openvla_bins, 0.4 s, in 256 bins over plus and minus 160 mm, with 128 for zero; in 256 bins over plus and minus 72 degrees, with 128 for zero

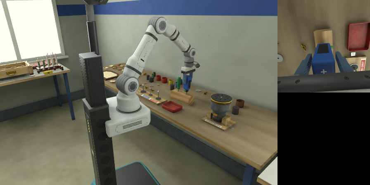R 378 -88 1562, 3 91 41, -79 27 -55, 58. Base. Camera 1484, -4 -92 -39

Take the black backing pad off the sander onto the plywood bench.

127 76 94 132 132 135 46 128 128 128
